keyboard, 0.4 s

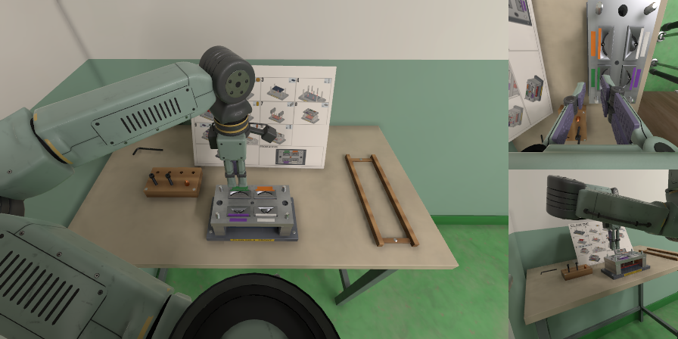R -40 412 340, 1 100 0, 0 0 -100, 26. Base. Head 0 49. Camera 545, 0 76 66, 100 0 0

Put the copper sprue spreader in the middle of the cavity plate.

> a84 f12 w27
